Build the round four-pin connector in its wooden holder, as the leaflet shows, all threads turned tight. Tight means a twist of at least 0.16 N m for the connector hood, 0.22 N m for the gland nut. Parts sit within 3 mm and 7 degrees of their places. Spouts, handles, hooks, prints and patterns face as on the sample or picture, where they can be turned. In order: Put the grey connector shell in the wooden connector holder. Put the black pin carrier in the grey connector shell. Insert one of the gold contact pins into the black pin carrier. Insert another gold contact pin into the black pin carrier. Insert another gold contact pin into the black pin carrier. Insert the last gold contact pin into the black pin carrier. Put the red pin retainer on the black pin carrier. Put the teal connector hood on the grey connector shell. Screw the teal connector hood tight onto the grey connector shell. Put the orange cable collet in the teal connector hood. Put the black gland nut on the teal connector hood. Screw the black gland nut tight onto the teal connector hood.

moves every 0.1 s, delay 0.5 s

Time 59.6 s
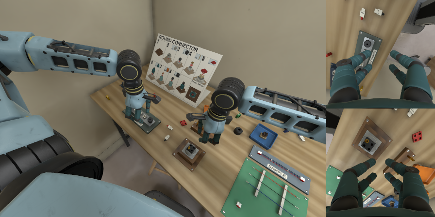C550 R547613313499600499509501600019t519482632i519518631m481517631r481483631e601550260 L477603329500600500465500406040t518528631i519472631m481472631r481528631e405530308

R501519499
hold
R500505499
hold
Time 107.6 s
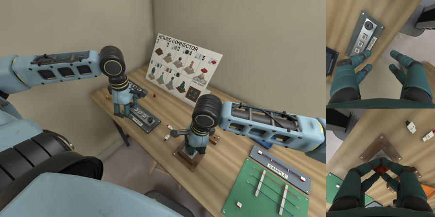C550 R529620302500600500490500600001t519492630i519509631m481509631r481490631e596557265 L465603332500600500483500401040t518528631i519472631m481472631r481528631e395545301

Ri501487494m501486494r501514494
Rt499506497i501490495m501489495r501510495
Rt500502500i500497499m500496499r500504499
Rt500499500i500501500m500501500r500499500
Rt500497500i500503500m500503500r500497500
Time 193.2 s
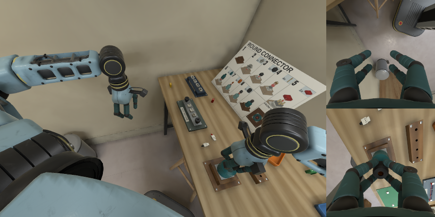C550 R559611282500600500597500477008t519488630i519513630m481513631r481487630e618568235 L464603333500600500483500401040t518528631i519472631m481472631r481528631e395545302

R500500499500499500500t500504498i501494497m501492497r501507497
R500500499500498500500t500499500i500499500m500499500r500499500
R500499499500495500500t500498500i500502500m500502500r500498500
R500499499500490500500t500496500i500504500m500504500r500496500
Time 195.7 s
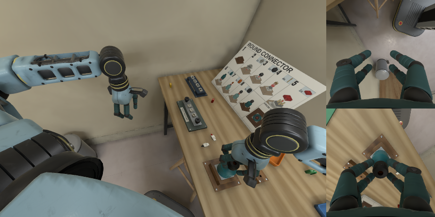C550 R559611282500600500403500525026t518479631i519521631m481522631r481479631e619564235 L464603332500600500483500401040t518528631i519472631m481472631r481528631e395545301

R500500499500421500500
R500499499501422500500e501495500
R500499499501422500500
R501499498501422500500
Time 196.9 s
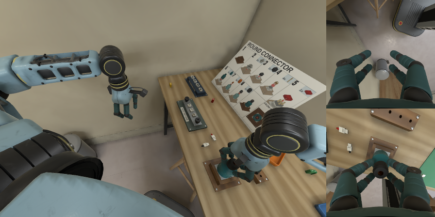C550 R559610282500600500563499422026t518479631i519521631m481522631r481479631e619561235 L464602332500600500483500401040t518528631i519472631m481472631r481528631e395545301

hold
Rt500505500i500494500
Rt500505500i500494500m500495500r500504500
Rt500505500i500494500m500495500r500504500
Rt500505500i500499500m500495500
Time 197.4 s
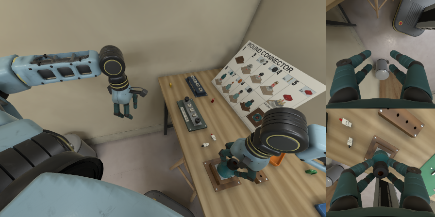C550 R559610282500600500568500426026t518479631i519521631m481522631r481479631e619561235 L464602332500600500483500401040t518528631i519472631m481472631r481528631e395545301

Rt500502499i500496498m500497499r500502499
Rt500505497i500490496m500491496r500508497
Rt500509496i500484493m500486494r500513495
Rt500507497i500488495m500489495r500511496
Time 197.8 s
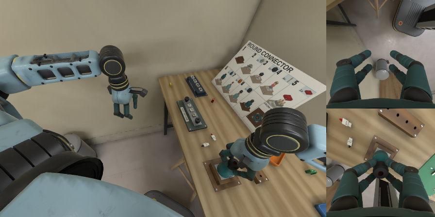C550 R559610282500600500567500426015t518485631i519516632m481517631r481483631e619561235 L464602332500600500483500401040t518528631i519472631m481472631r481528631e395545301

Ri500490496m500490496
hold
hold
R500500499500523500500
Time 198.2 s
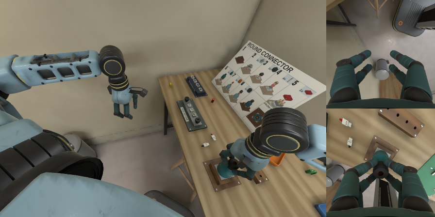C550 R559610282500600500568500426010t519487630i519513631m481514631r481485630e619561235 L464602332500600500483500401040t518528631i519472631m481472631r481528631e395545301

R500500499500546500500
R500500499500564500500e500500500
R500500499500571500500
R500500499500573500500t500507497i500488495m500488495r500512495
R500500499500574500500t500509496i500487494m500486494r500514494
R500500499500574500500i500486494r500515494
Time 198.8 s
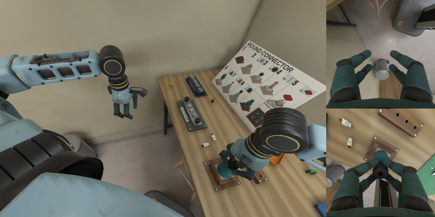C550 R559610282500600500559500419009t519487630i519512631m481514630r481485630e619562235 L464602332500600500483500401040t518528631i519472631m481472631r481528631e395545301

R500500499500574500500
R500500499500574500500t499508497m500486494e500501500
R500500499500574500500
R500500499500574500500
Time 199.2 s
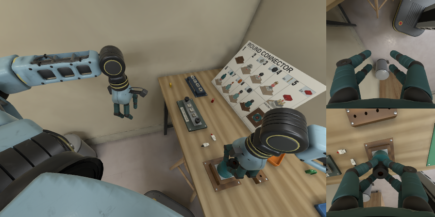C550 R559610282500600500485500401008t519488630i519512630m481514630r481485630e619562235 L464602332500600500483500401040t518528631i519472631m481472631r481528631e395545302

R500500499500574500500
R500500499500574500500
R500500499500574500500e499502501
R500500499500574500500
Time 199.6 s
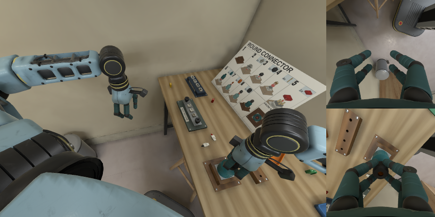C550 R559611282500600500417500444008t519488630i519512630m481514630r481486630e619563235 L464602332500600500483500401040t518528631i519472631m481472631r481528631e395545302

R500500499500574500500
R501500499500574500500
R501500499500574500500
R501500499500574500500e499502500
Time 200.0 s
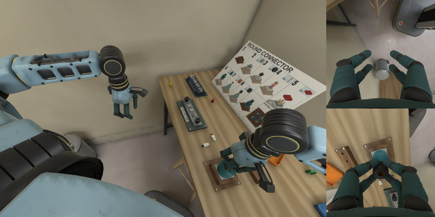C550 R559611282500600500403500523008t519488630i519512630m481514630r481486630e619564235 L464602333500600500483500401040t518528631i519472631m481472631r481528631e395545302

R500500499500574500500
R500500499500574500500
R500500499500574500500
R500500499500574500500
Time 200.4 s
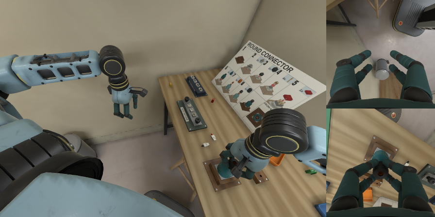C550 R559611282500600500451500587008t519488630i519512630m481514630r481486630e618565235 L464602333500600500483500401040t518528631i519472631m481472631r481528631e395545302

R500500499500573500500e500501500
R500500499500574500500
R500500499500574500500
R500499499500574500500
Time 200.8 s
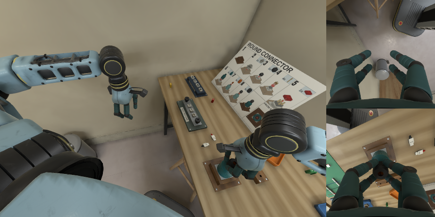C550 R559611282500600500531500595008t519488630i519512630m481514630r481486630e618567235 L464603333500600500483500401040t518528631i519472631m481472631r481528631e395545302

R500499499500570500500
R500500499500551500500
hold
hold
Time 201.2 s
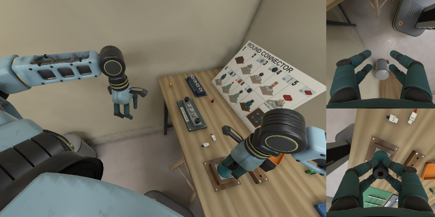C550 R559611282500600499591500542008t519488630i519512630m481514630r481486630e618568235 L464603332500600500483500401040t518528631i519472631m481472631r481528631e395545302

R500499499t499504499i501491497m501490496r501509496
Ri501491497m501490496r501509496
Ri501491496m501490496r501509496
Rt500503499i500495498m500495498r500505498
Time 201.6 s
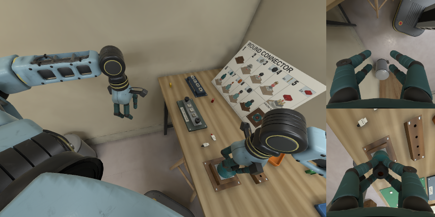C550 R559611282499600499596500473008t519488630i519512630m481514630r481486630e618569235 L464603332500600500483500401040t518528631i519472631m481472631r481528631e395545301

R500500499500499500500t500501500i500500499m500499500r500501500
R500499499500497500500t500498500i500502500m500502500r500499500
R500499499500494500500t500496500i500504500m500504500r500497500
R500498499500482500500t500493500i500507500m500506500r500494500
R500499499500462500500t500492500i500508500m500507500r500493500
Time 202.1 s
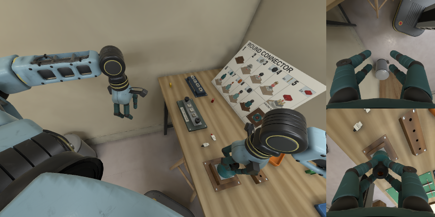C550 R559611282499600500595500468009t519487631i519512630m481514630r481485630e618569235 L464603332500600500483500401040t518528631i519472631m481472631r481528631e395545301

R500499499501444500500t500495500m500506500
R500500499501433500500i500503500m500502500r500499500e501495500
R500499499501430500500
R500499499500428500500
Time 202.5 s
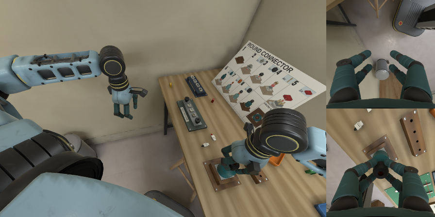C550 R559611282499600499597500475017t519483631i519516631m481518631r481482630e618569235 L464603332500600500483500401040t518528631i519472631m481472631r481528631e395545301

R500500498500428500500i500499500
R500500499500428500500
R501500499500428500500e501495500
R501499499500428500500
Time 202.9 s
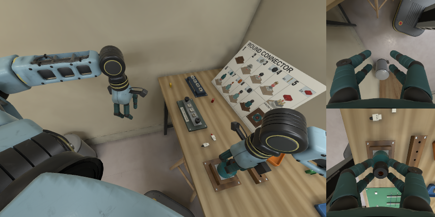C550 R559611282500600500591500540027t519479631i519522631m481522631r481478630e618568235 L464603332500600500483500401040t518528631i519472631m481472631r481528631e395545301

R500499499500428500500
R500500499500428501500
R500500499500427501500
R500500499500427500500e501494501
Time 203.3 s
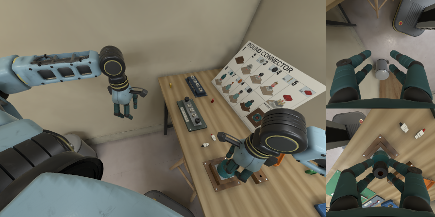C550 R559611282500600500534500594027t519479631i519521631m481522631r481479630e618567235 L464603332500600500483500401040t518528631i519472631m481472631r481528631e395545301

R500500499500427500500
R500499499500428500500
R500499499500428500500
R500499499501428500500
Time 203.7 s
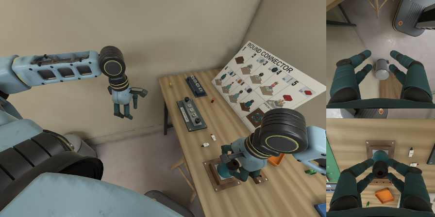C550 R559611282500600500456500590026t519479631i519521631m481522631r481479630e618566235 L464603332500600500483500401040t518528631i519472631m481472631r481528631e395545301

R500500499501440500500
R500500498500461500500
hold
hold
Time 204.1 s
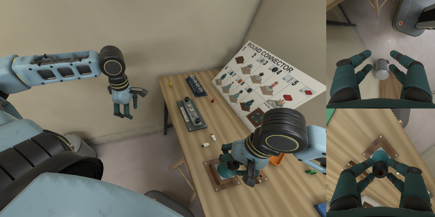C550 R559610282500600499404500529026t519479631i519521631m481522631r481479630e619564235 L464602332500600500483500401040t518528631i519472631m481472631r481528631e395545301

hold
hold
Rt500504500i500496500m500496500r500503500
hold
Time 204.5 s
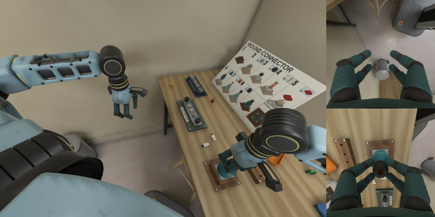C550 R559611282500600500403500477026t519479631i519521631m481522631r481479630e619564235 L464602332500600500483500401040t518528631i519472631m481472631r481528631e395545301

Rt500504500r500503500
Rt500504500i500496500m500496500r500503500
Rt500504500i500496500m500496500r500503500
Rt500504500i500496500r500503500
Rt500499500i500501500m500496500r500503500
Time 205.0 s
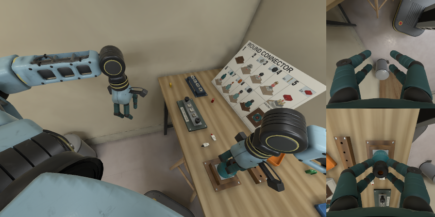C550 R559611282500600499403500476022t519481631i519519631m481520631r481480630e619564235 L464602332500600500483500401040t518528631i519472631m481472631r481528631e395545301

Rm500501500r500503501
Rr500501501
Rt500505499i500494499m500495499r500504499
Rt500508498i500489497m500490497r500508497
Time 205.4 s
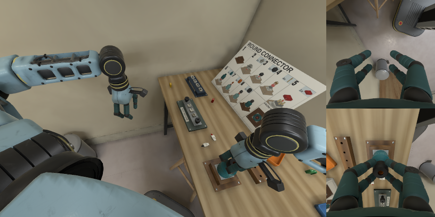C550 R559610282500600499403500476016t519484631i519516631m481516631r481484631e619564235 L464602332500600500483500401040t518528631i519472631m481472631r481528631e395545302

Rt500506498i500491497m500492497r500506497
Rt500506498i500492497m500492497r500507497
Rt499506498i500490497m500491497r500508497
Ri500490496m500491496r500509496
Rt499507497m500490496
Ri500490496
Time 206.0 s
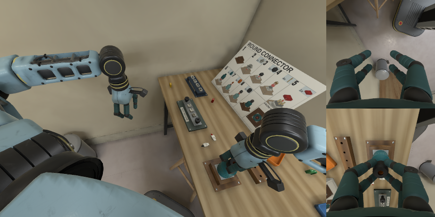C550 R559611282500600499403500476012t519486631i519514631m481514630r481486631e619564235 L464602332500600500483500401040t518528631i519472631m481472631r481528631e395545301

Ri500489496r500509496
Rm500490496
R501499499500511500500t500507498m500489496r500510496
R501500499500530500500i500488495
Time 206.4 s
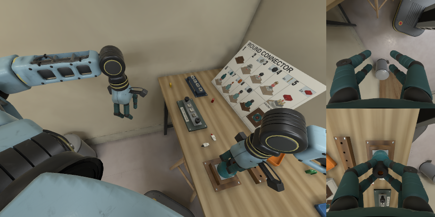C550 R559611282500600499403500476011t519486630i519513630m481513630r481486630e618564235 L464602332500600500483500401040t518528631i519472631m481472631r481528631e395545301

R500501499500548500500t500508497e501499499
R500501499501558500500r500511496
R500500499500562500500t499509497i500487495m500487495r500512495
R501500499500563500500i500486494r500513494
R501500499500564500500m500487494
R500500499500564500500
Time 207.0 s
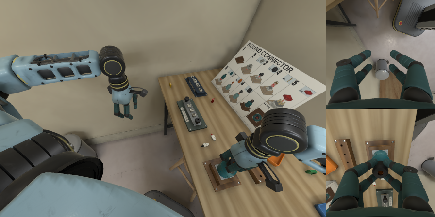C550 R559611282500600499400500493010t519487630i519513630m481513630r481487630e619564235 L464602332500600500483500401040t518528631i519472631m481472631r481528631e395545301

R500500499500564500500
R500500499500564500500
R500500499500559500500
R500500499500551500500e500500500
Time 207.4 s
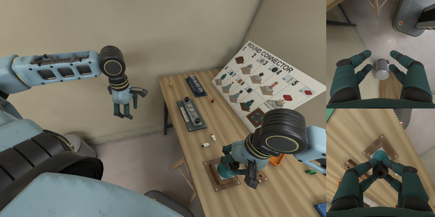C550 R559611282500600499419500558009t519487630i519513630m481512630r481487630e619565235 L464603333500600500483500401040t518528631i519472631m481472631r481528631e395545302

R500500499500542500500
R500500499500537499500
R500500499500535500500
R500500499500534500500
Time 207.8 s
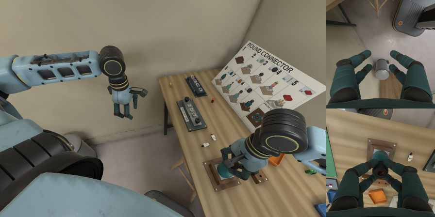C550 R559611282500600500476500597009t519487630i519513630m481512630r481487630e618566235 L464603332500600500483500401040t518528631i519472631m481472631r481528631e395545302

R500500499500534500500
R500500499500534500500
R500500499500534500500
R500500499500535500500
